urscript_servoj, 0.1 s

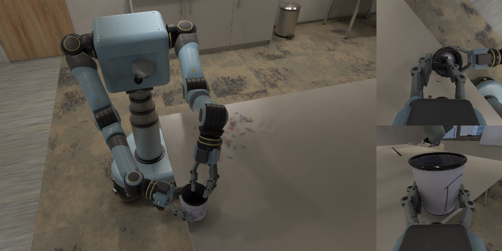R joints 61 -14 34 77 -43 -90, 779 100 798, 57 82 -10, 82 -57 1, 78. L joints 82 -7 45 11 -90 -34, 786 110 898, 42 -27 -87, -66 -74 -9, 32. Torso joints 253. Camera 1261 -36 1614, -72 17 -67, 25 97 -2
servoj([1.0598, -0.2506, 0.6000, 1.3362, -0.7540, -1.5640]) # right
rq_move(64) # right
servoj([1.4274, -0.1180, 0.7822, 0.1925, -1.5782, -0.5987]) # left
rq_move(177) # left
set_torso([0.253])

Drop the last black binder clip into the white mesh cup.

servoj([1.0600, -0.2510, 0.6005, 1.3352, -0.7543, -1.5634]) # right
rq_move(85) # right
servoj([1.4358, -0.1572, 0.7371, 0.1776, -1.5342, -0.5810]) # left
rq_move(191) # left
